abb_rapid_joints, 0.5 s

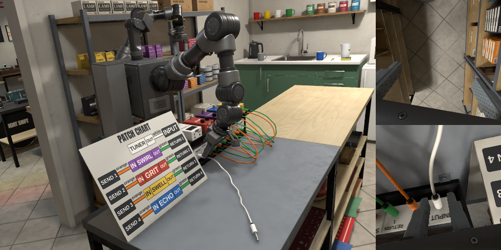R joints -9 129 -87 124 -3 35 -20, 33 -527 78, -16 50 -85, -95 -32 0, 28. L joints 148 18 -137 79 -84 56 130, 528 285 405, 0 0 -100, 0 100 0, 110. Torso joints 711. Base. Camera -679 -1401 576, 55 77 -31, 79 -60 -9
T_ROB_R: MoveAbsJ [-8.9,129.3,-87.0,124.3,-3.4,34.8,-19.8], vmax, fine, tool0;
T_ROB_R: g_MoveTo 28.1;
T_ROB_L: MoveAbsJ [147.6,17.8,-137.4,78.7,-84.0,56.3,130.0], vmax, fine, tool0;
T_ROB_L: g_MoveTo 110.0;
Set_torso [710.6];
Set_base [0.0,0.0,0.0];

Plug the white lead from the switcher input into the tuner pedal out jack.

T_ROB_R: MoveAbsJ [-23.5,130.4,-80.5,110.1,-7.5,41.0,-49.3], vmax, fine, tool0;
T_ROB_L: MoveAbsJ [147.8,17.9,-137.3,78.9,-84.1,56.2,130.1], vmax, fine, tool0;
Set_base [-0.1,0.0,0.0];
